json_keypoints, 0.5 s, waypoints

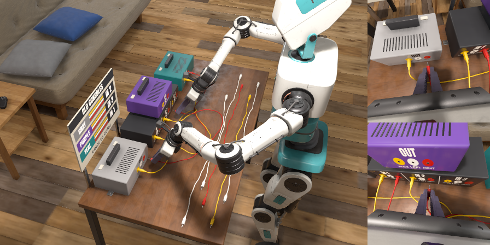R 577 -13 60, 51 15 -85, 1 -98 -17, 11. L 577 317 61, 51 1 -86, 2 -100 0, 11. Base. Camera 116 1309 1343, 23 -68 -70, -95 -31 -1
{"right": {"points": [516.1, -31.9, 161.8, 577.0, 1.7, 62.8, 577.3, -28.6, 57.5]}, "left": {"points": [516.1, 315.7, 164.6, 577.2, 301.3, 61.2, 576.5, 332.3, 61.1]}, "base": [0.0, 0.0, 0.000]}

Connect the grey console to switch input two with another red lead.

{"right": {"points": [519.0, -32.2, 160.1, 580.0, -4.1, 60.1, 580.1, -23.8, 56.6]}, "left": {"points": [519.3, 316.6, 163.2, 580.1, 306.5, 59.8, 580.2, 326.5, 59.8]}, "base": [-0.4, -0.1, 0.000]}
